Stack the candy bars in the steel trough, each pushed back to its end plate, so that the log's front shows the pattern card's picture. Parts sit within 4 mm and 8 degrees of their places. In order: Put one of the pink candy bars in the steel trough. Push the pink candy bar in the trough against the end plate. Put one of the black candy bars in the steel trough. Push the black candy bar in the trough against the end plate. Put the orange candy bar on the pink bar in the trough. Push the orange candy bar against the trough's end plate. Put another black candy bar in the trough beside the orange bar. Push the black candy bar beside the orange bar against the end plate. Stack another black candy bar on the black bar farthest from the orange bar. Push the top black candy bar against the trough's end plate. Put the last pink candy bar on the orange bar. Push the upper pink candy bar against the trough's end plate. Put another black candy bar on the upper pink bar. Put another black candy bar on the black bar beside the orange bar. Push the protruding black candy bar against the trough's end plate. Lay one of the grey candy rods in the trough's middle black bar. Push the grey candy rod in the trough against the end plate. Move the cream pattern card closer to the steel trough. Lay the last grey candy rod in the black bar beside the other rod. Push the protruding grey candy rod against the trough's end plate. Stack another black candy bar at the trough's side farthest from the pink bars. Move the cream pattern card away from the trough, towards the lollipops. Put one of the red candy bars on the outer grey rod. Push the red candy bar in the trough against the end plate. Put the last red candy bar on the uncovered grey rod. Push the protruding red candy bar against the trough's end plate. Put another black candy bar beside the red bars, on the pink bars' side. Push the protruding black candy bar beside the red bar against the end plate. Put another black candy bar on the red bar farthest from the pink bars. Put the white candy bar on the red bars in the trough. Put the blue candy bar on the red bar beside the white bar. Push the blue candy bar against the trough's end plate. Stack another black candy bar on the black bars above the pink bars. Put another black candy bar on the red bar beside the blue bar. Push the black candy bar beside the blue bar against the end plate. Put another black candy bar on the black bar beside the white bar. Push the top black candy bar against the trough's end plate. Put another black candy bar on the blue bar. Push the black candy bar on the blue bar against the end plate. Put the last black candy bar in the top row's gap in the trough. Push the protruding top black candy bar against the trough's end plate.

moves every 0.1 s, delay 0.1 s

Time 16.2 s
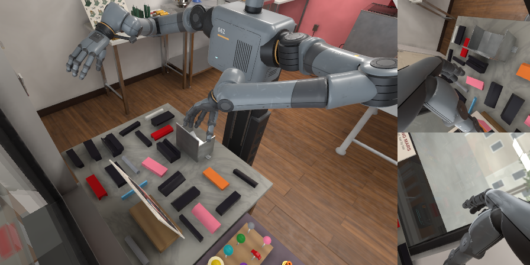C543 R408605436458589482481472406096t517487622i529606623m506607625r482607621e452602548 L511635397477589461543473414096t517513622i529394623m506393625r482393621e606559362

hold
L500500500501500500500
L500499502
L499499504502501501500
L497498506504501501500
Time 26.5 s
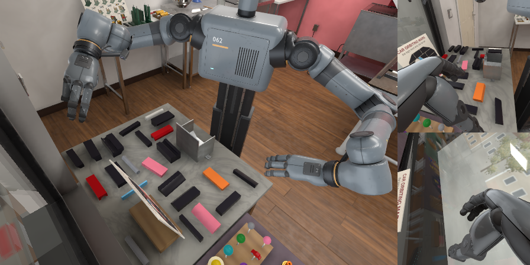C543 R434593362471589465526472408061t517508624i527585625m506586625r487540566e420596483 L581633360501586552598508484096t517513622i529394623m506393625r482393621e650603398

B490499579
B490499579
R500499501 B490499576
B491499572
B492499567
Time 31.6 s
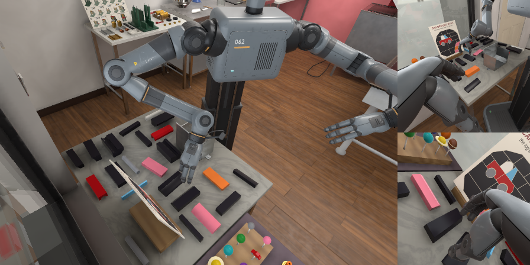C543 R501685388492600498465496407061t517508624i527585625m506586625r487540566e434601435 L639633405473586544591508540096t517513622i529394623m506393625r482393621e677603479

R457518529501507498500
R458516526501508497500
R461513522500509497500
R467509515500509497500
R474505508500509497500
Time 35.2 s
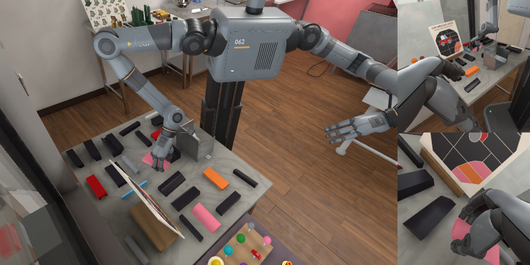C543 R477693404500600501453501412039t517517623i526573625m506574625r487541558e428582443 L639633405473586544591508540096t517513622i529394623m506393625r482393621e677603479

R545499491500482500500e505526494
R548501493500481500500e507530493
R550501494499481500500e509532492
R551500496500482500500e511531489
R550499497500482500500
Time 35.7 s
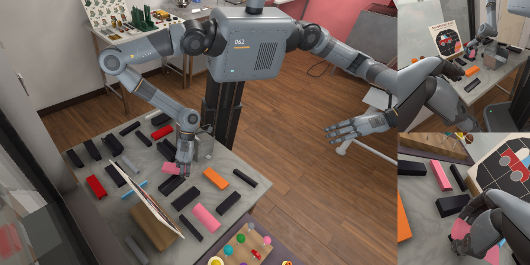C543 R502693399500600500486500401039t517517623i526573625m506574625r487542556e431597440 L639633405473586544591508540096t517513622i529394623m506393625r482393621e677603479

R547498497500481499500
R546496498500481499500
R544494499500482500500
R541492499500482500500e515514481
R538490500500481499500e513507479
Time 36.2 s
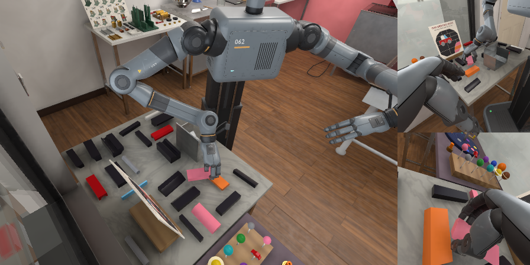C543 R528691397499600500521500402039t517517623i526573625m506574625r487542556e440611433 L639633405473586544591508540096t517513622i529394623m506393625r482393621e677603479

R535488500500481499500
R533487500500482500500
R531486500500482500500
R529485500500482499500
R526485501500482500500
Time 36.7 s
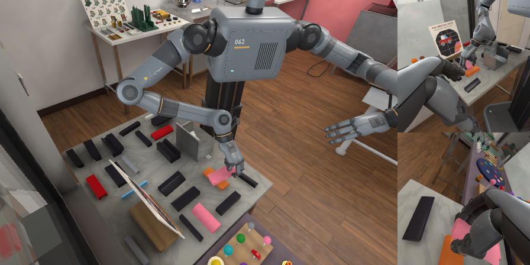C543 R548685397500600500554500416039t517517623i526573625m506574625r487542556e447615422 L639633405473586544591508540096t517513622i529394623m506393625r482393621e677603479

R525485501500482500500
R524484501500481500500e511490476
R522484502500481500500e511487476
R521484502500482500500e511487477
R520484502500482499500
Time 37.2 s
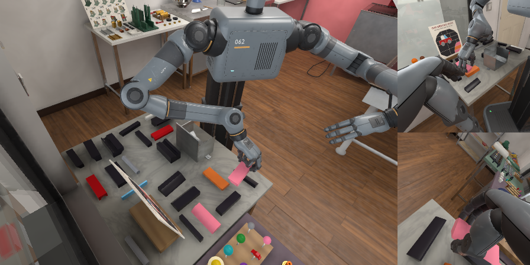C543 R561677398500600500580500440039t517517623i526573625m506574625r487542556e453611410 L639633405473586544591508540096t517513622i529394623m506393625r482393621e677603479

R518484502500482500500
R517484503500482500500
R517485504500482500500
R516486504500482500500
R515486503500482500500
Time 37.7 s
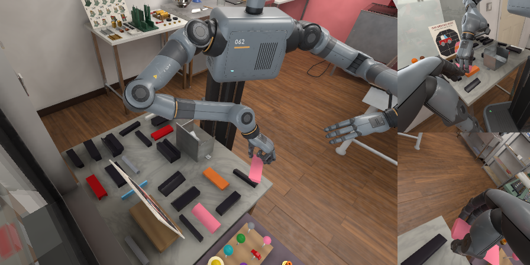C543 R572669399500600500596500472039t517517623i526573625m506574625r487542556e460603398 L639633405473586544591508540096t517513622i529394623m506393625r482393621e677603479

R514486504501482500500
R513487504500482500500
R512489504500483500500
R511490504500485500500e518476485
R510491504500487500500
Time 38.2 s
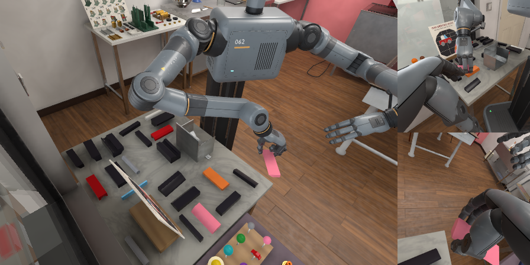C543 R579662401500600500600500506039t517517623i526573625m506574625r487542556e469591388 L639633405473586544591508540096t517513622i529394623m506393625r482393621e677603479

R507493504500489500500
R504496502500494500500
R501498500
hold
hold
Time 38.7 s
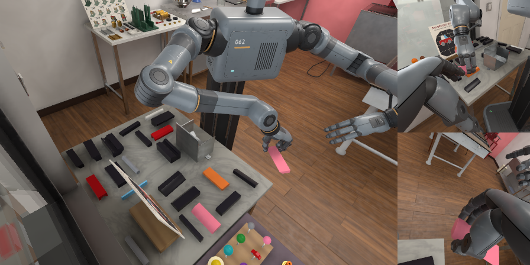C543 R583659402500600500598500522039t517517623i526573625m506574625r487542556e475584384 L639633405473586544591508540096t517513622i529394623m506393625r482393621e677603479

B500500499
B500500489
B500500472
L499500499 B500500453
R497500499 L497499498 B500500443
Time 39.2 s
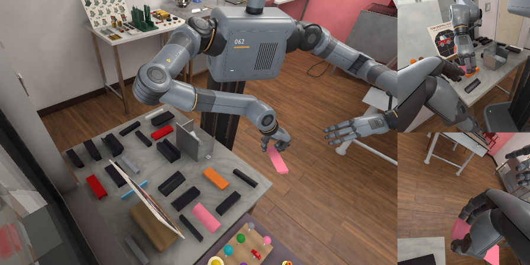C543 R581659402499600500598500518039t517517623i526573625m506574625r487542556e472584387 L637633403474586545593509537096t517513622i529394623m506393625r482393621e676603475

R496500499500500499500 B500500442
B500500452
B500500468
B500500487
R504499501 L504501502 B497500494
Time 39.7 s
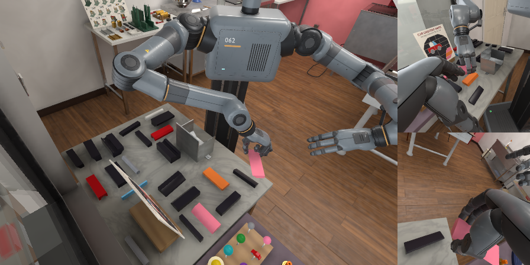C543 R563659397501600500600499500039t517517623i526573625m506574625r487542556e454584404 L618633387484586549598508519096t517513622i529394623m506393625r482393621e672603451

B492500488
B486500474
R497499502 L497498502 B481501460
B476501450
L496498502 B472502443
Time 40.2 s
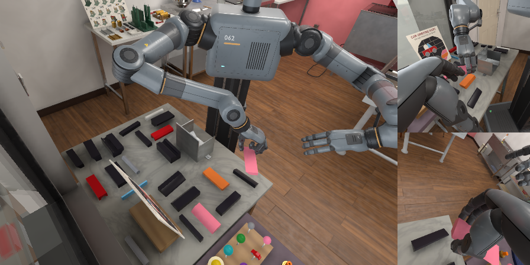C543 R558659402500600501600500492039t517517623i526573625m506574625r487542556e449584416 L612634388487586550599509512096t517513622i529394623m506393625r482393621e669603448

B468502437
R501499501 B465502432
B463502428
B462503424
B461503422
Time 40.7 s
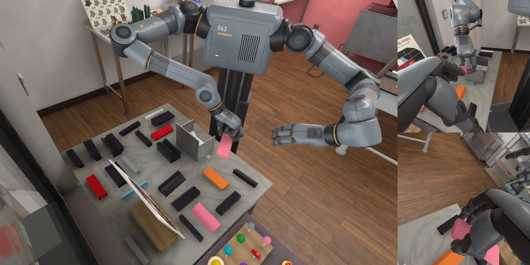C543 R538659421500600500595500468039t517517623i526573625m506574625r487542556e437584462 L588633394500586552599508487096t517513622i529394623m506393625r482393621e658603437

B461503424
B462503428
B464503431
B468502437
B471502444
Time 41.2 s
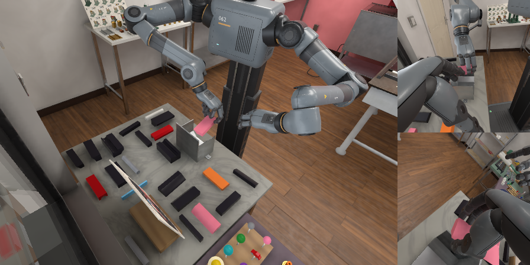C543 R523659448500600500581500442039t517517623i526573625m506574625r487542556e438584516 L562633408515586549591508459096t517513622i529394623m506393625r482393621e642603429

B475502451
B479501460
R500500499 B484501471
L501500499 B490501481
R501500498 L502501498 B496501490
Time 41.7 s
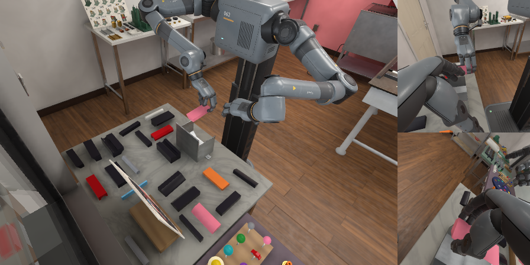C543 R518659467500600500570499428039t517517623i526573625m506574625r487542556e446584549 L550633420523586546582508443096t517513622i529394623m506393625r482393621e632603426

hold
hold
hold
hold
hold
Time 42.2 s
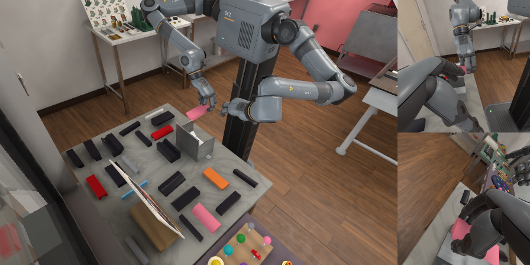C543 R518659467500600500569500427039t517517623i526573625m506574625r487542556e447584551 L549634420524586546581508442096t517513622i529394623m506393625r482393621e632603426

R501499501
hold
hold
hold
R501511500 B500500500
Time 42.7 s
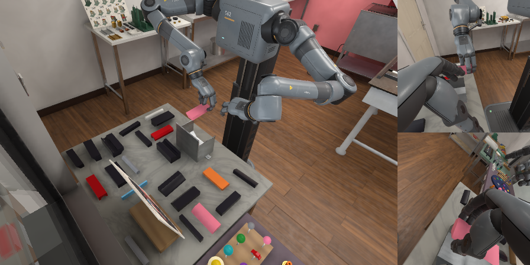C543 R518659468500600500569500427039t517517623i526573625m506574625r487542556e447584551 L549633421524586546581508442096t517513622i529394623m506393625r482393621e632603426

R501522501
R501530501
R501536500
R502542499
R501546500
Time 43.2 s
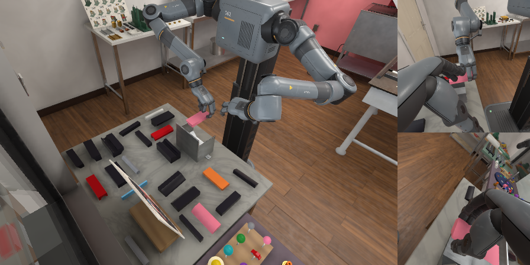C543 R519672468500600500569500427039t517517623i526573625m506574625r487542556e449593550 L549633421524586546581508442096t517513622i529394623m506393625r482393621e632603426

R501545501
R501541501
R499534501
R496526501
R497514501
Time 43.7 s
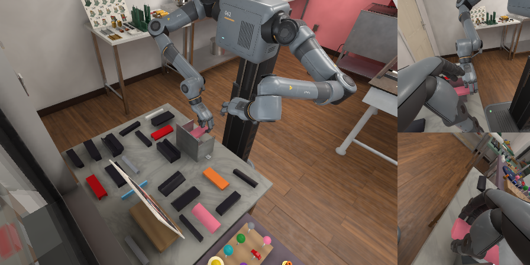C543 R519695468501600500569500427039t517517623i526573625m506574625r487542556e455608549 L549633421524586546581508442096t517513622i529394623m506393625r482393621e632603426

hold
hold
hold
hold
R499504501498501501500
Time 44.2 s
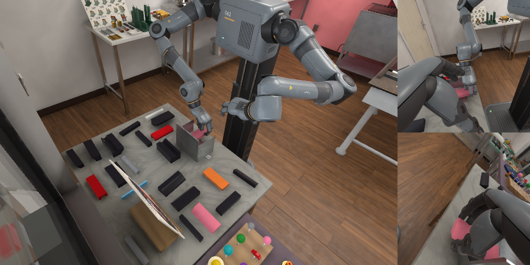C543 R518699468500600500569500427039t517517623i526573625m506574625r487542556e456609549 L549633421524586546581508442096t517513622i529394623m506393625r482393621e632603426

R499509502497502501500
R499510503
R499507502499500500500
R499504501499500500500
hold
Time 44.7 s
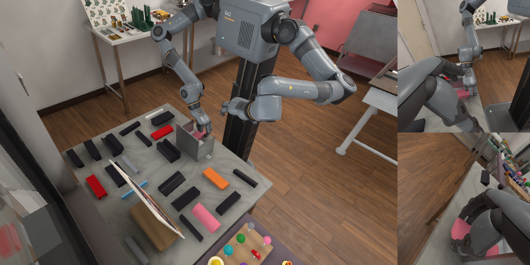C543 R518703469500600497568498426039t517517623i526573625m506574625r487542556e458613552 L549633421524586546581508442096t517513622i529394623m506393625r482393621e632603426

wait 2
Rt502523495i499487497m500487496r500501500
Rt501508499i500496499m500496499r500501500
Rt500499500i500501500m500501500r500499500
R500500500t500499500i500501500m500501500r500499500
Rt500499500i500502500m500502500
Rt500498500i500502500m500502500
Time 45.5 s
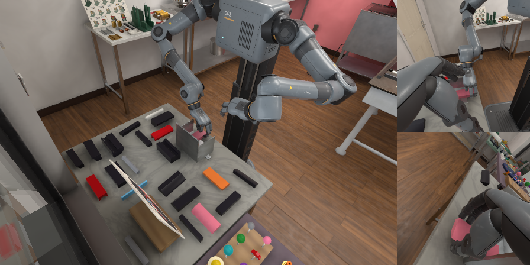C543 R518703469500600497567498426044t517515624i526575625m506576625r487542556e458614553 L549633421524586546581508442096t517513622i529394623m506393625r482393621e632603426

Rt500495500i501506500m500506500r500500502
Ri501506500m500506500r500499505
Rt500497500r500498506
Rt500499500r500498506
Rt500501500r500500505
Rr500500504
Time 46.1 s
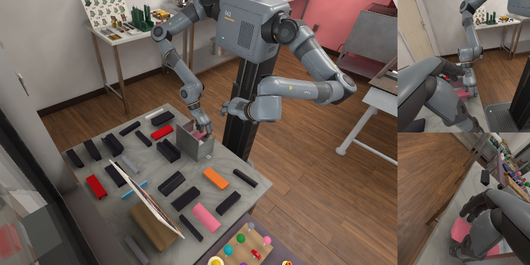C543 R518703469500600497567498426055t517510624i527582625m506582625r487540562e458614553 L549633421524586546581508442096t517513622i529394623m506393625r482393621e632603426

hold
hold
R501500501r500500501
R507500506497500503500
R513501513494500506500
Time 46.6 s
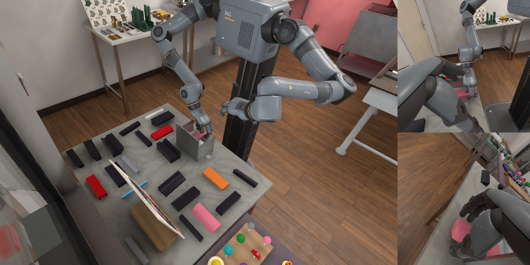C543 R518703469499600496567498426054t517511624i527582625m506582625r487540566e458614553 L549633421524586546581508442096t517513622i529394623m506393625r482393621e632603426

R517501517492500508500
R518500519491500509500
R512501516493500507500
R504502511497500504500
R496504510
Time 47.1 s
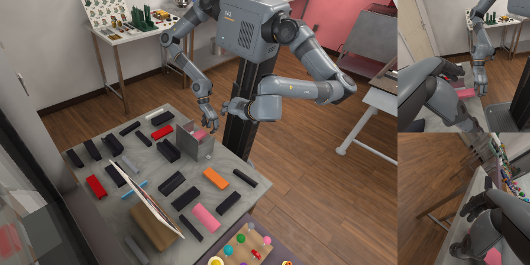C543 R525704478486598483568497426054t517511624i527582625m506582625r487540567e466626569 L549633421524586546581508442096t517513622i529394623m506393625r482393621e632603426

R490505511
R491504508
R492502503
R491501497e494494495
R488501491e493493491
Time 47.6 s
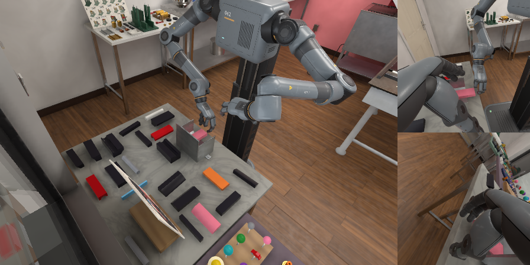C543 R521705481485598483568498427054t517511624i527582625m506582625r487540567e466625574 L549633421524586546581508442096t517513622i529394623m506393625r482393621e632603426

R484500485e493493488
R483500483e492493486
R486500486m500499499e493493488
R490499491e496495492
R495499496499500500500e498497496
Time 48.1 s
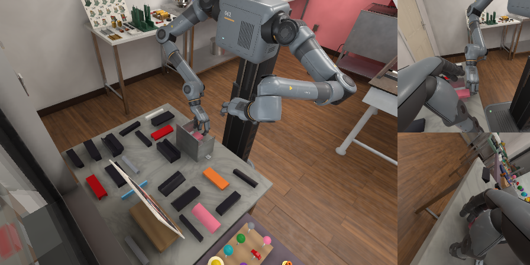C543 R513706474485598484568498427054t517511624i527582625m506582625r487540567e462621567 L549633421524586546581508442096t517513622i529394623m506393625r482393621e632603426

R499499500
R504496504
R509492508m500501501
R509486509
R506482506
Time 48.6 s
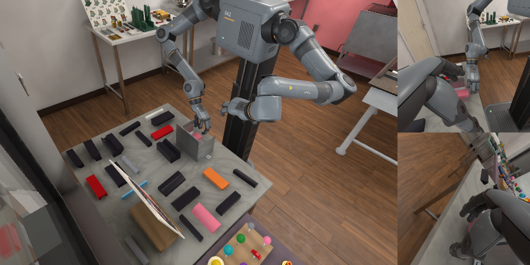C543 R515703475485597483568497427054t517511624i527582625m506582625r487540567e461620568 L549633421524586546581508442096t517513622i529394623m506393625r482393621e632603426

R503487503
hold
hold
hold
R495491505501500500500t500497500i500503500m500502500
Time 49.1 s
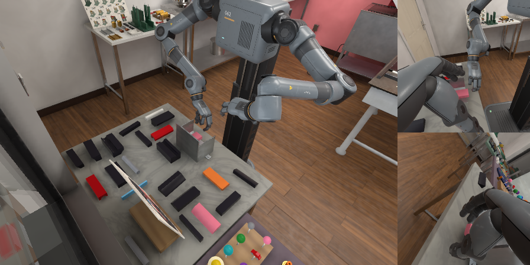C543 R516699476485597483568497427054t517511624i527582625m506583625r487540567e460618570 L549633421524586546581508442096t517513622i529394623m506393625r482393621e632603426

R488482511t500492500i501508500m500508499
R479478516501500501500
R471479520m500505500
R463481521501500500500
R456485522502499500500
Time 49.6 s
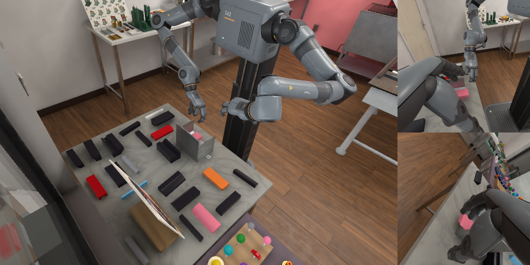C543 R505689484484597484568499427069t517504624i527590625m506590625r487540567e454607576 L549633421524586546581508442096t517513622i529394623m506393625r482393621e632603426

R452491522
R452497521
R453504520
R458509518
R467513516
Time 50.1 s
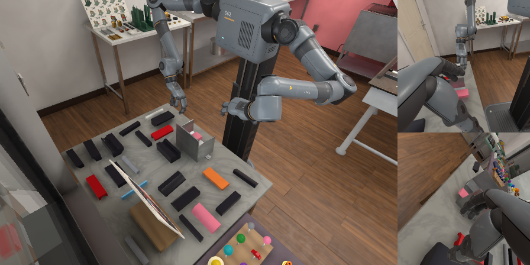C543 R479687496485598485569500427070t517504624i527590625m506590625r487540567e450584584 L549633421524586546581508442096t517513622i529394623m506393625r482393621e632603426

R477515513
R489511507501500500500
R497504502
hold
hold
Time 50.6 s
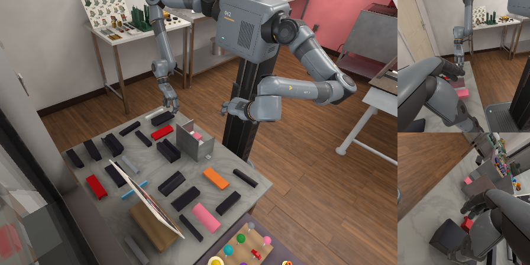C543 R471692501485598486568500427070t517504624i527590625m506590625r487540567e449579582 L549633421524586546581508442096t517513622i529394623m506393625r482393621e632603426

hold
hold
R501509500
R502517501
R502520501500499500500
R501519500499499500500t500503500i500497500m500497500
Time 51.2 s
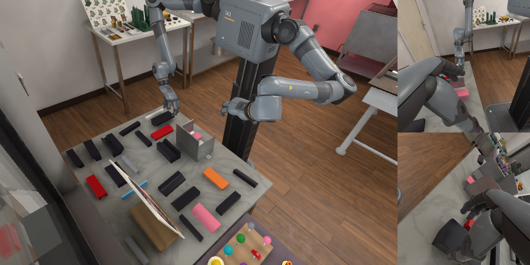C543 R472696501485598486569500427070t517504624i527590625m506590625r487540567e449583582 L549633421524586546581508442096t517513622i529394623m506393625r482393621e632603426

R500516500t500505500i499495500m500495500
R500512500t500505500i499495500
R500506500t500505500i499495500m500495500
Rt500504500i500495500m500495500
Rt500504500i500495500m500495500
